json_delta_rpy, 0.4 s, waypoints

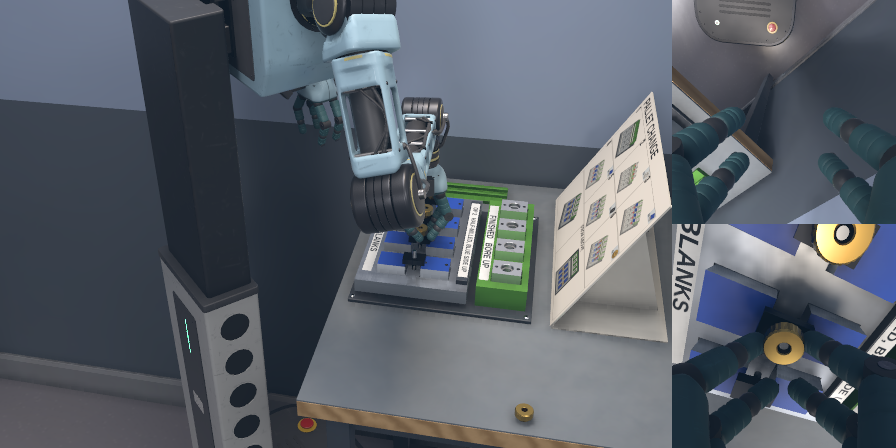R 248 -178 48, -5 -13 -99, 93 -36 0, 22, tips 18 -19 131, 19 19 131, -19 10 128, -19 -12 129. L 242 182 104, 0 0 -100, -8 100 0, 52, tips 19 34 131, 19 -34 131, -19 -34 131, -19 34 131. Base. Camera -548 -1219 922, 42 72 -55, 85 -52 -3

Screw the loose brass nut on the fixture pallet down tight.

{"right": {"position": {"x": -10.8, "y": 8.6, "z": -0.1}, "rotation": {"roll": -0.3, "pitch": 0.1, "yaw": -44.7}, "grip": 0.06, "thumb": {"thumb_x": 0.4, "thumb_y": 5.3, "thumb_z": -1.5}, "index": {"index_x": 0.0, "index_y": -10.0, "index_z": -3.0}, "middle": {"middle_x": 0.0, "middle_y": -0.2, "middle_z": -0.1}, "ring": {"ring_x": 0.0, "ring_y": 0.0, "ring_z": 0.1}}, "left": {"position": {"x": -0.2, "y": 0.0, "z": 0.0}, "index": {"index_x": 0.0, "index_y": 0.2, "index_z": 0.0}, "middle": {"middle_x": 0.0, "middle_y": -0.3, "middle_z": 0.0}, "ring": {"ring_x": 0.0, "ring_y": 0.3, "ring_z": 0.0}}, "base": {"forward": -0.1, "left": 0.0, "turn_left": 0.0}}
